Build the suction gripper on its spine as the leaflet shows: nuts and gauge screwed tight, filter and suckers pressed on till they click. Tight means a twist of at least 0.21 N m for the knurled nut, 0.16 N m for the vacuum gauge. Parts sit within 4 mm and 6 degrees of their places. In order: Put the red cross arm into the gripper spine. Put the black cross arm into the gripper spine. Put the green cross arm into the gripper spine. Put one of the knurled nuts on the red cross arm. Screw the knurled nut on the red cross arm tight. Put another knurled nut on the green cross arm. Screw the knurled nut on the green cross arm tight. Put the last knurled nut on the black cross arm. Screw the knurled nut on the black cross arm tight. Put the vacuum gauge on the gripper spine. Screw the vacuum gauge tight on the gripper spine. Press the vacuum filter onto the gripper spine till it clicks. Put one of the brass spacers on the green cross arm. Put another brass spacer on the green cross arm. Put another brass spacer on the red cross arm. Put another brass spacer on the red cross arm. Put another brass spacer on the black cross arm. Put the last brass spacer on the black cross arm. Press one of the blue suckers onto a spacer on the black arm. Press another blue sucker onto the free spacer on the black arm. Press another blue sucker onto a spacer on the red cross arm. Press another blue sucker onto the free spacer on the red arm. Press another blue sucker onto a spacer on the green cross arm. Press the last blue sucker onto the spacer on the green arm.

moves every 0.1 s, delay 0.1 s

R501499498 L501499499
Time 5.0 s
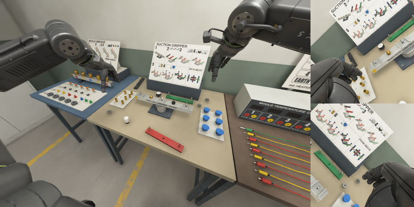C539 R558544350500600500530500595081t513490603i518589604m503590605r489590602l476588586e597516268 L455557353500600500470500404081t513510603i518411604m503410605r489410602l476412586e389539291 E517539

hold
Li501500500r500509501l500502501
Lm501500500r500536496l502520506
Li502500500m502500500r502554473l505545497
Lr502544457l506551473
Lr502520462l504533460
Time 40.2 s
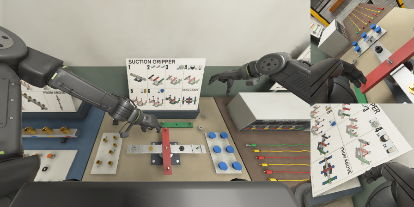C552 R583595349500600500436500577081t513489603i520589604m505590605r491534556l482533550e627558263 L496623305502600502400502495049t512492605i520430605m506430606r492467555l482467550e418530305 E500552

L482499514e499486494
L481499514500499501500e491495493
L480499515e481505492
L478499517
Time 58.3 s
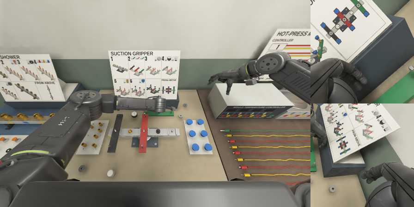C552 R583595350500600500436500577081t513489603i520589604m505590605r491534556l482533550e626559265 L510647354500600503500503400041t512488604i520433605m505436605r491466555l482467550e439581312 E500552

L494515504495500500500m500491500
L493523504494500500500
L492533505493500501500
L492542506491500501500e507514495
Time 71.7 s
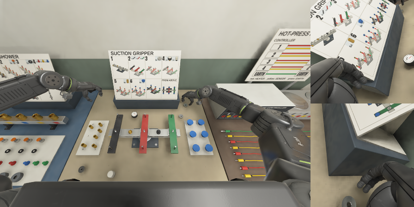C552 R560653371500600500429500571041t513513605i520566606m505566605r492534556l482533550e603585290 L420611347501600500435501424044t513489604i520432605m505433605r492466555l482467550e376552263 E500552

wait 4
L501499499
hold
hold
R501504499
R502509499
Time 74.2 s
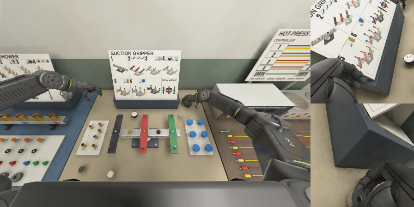C552 R561661371500600500430500571024t512520604i520557605m505556605r492534552l483533547e599589290 L420611347500600500435500424044t513489604i520432605m505433605r492466555l482467550e376552263 E500552

R500475499i499493498m500495498r500500498l500500498e509486501
R500463499500499500500i499492498r500500498e512481501
R500452498t501512497r500500498l500500498e515475500
R498442497t502514497i499491498m500494498r500501498l500501498
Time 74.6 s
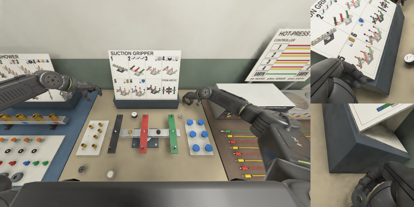C552 R561653371500600500430500571023t513521604i520557606m505556605r492534550l482533545e602585290 L420611347500600500435500424044t513489604i520432605m505433605r492466555l482467550e376552263 E500552

R493437493500499500500t502515496
R484437485500498500500
R473445476r499501499l500501499
R463456467499498501500
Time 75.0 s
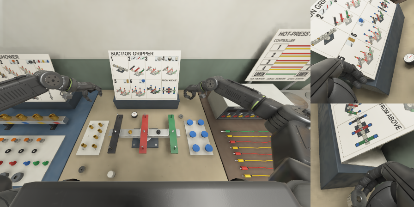C552 R558633368500600501429500570023t513521604i521556606m505556605r492534548l482534544e608576288 L420611347500600500435500424044t513489604i520432605m505433605r492466555l482467550e376552263 E500552

R454470460499498501500
R449482456e502494500
R447490454500498500500e498499503
R446495453499498500500e494501507
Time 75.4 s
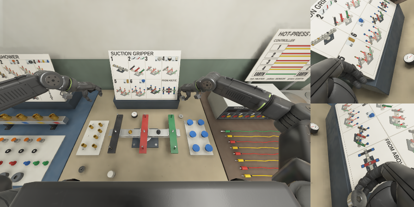C552 R543624356500600501428500569023t513521604i521556606m505556605r491535548l482535543e611572287 L420611347500600500435500424044t513489604i520432605m505433605r492466555l482467550e376552263 E500552

R446497453
R446497453499498501500 L501499499
R446497453500498501500
R446497453500498501500
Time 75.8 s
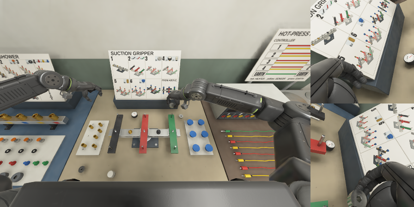C552 R525622341500600500426500568023t513521604i521556606m505556605r491535548l482535543e609573289 L420611347500600500435500424044t513489604i520432605m505433605r492466555l482467550e376552263 E500552

R446498453500498500500
R446498454500498500500
R447500454500498500500
R448502454499498501500
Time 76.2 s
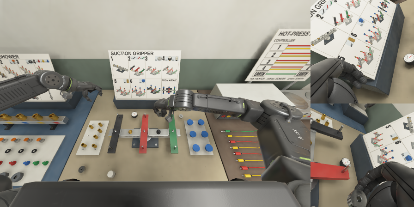C552 R506622326501600500425500566023t513521604i521556606m505556605r491535548l482535543e600578296 L420611348500600500435500424044t513489604i520432605m505433605r492466555l482467550e376552263 E500552

R453506458e457518517
R459511464e460510516
R471516473500499500500i498490497r500501499l500501500e470504513
R483518484e482504506
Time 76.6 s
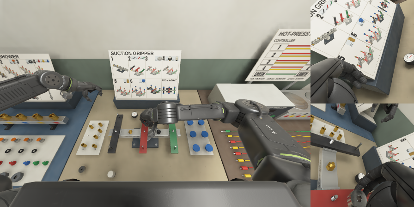C552 R491625313500600500424500565023t513521604i521556606m505556605r491535548l482535543e586585302 L420611348500600500435500424044t513489604i520432605m505433605r492466555l482467550e377552263 E500552

R493516492e492505501
R499510496
hold
hold
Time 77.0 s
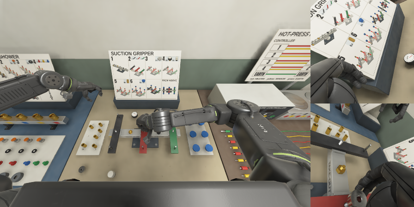C552 R487630310500600500424500565023t513521604i520556606m505556605r491536547l482535543e581586303 L420611348500600500435500424044t513489604i520432605m505433605r492466555l482467550e377552263 E500552

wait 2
R501500500500500501500
R501502500499500502500
R501505501499500503500
R501506500499500502500
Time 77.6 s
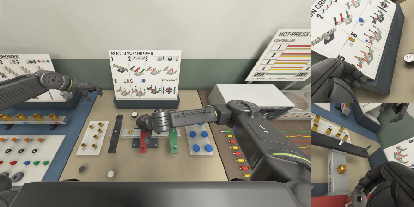C552 R487630310499600499424500565023t513521604i520556606m505556605r491536547l482535543e581587303 L420611348500600500435500424044t513489604i520432605m505433605r492466555l482467550e377552263 E500552

R501507500
R501507499
R501507499
R501506499
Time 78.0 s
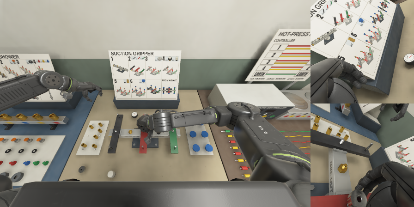C552 R487633310498600498424499565023t513521604i520556606m505556605r491536547l482535543e582588302 L420611348500600500435500424044t513489604i520432605m505433605r492466555l482467550e377552263 E500552

R501506499
R501506499
R501505499
hold
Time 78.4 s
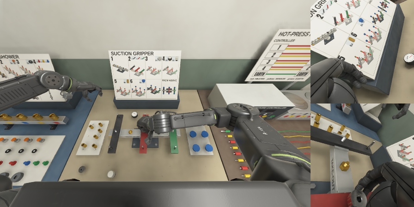C552 R487635310498600498424499565023t513521604i520556606m505556605r491536547l482535543e582589301 L420611348500600500435500424044t513489604i520432605m505433605r492466555l482467550e377552263 E500552

hold
R501499499
hold
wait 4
Rt501508498i499495498m500498499 L508500495t500497500i500501500m500501500
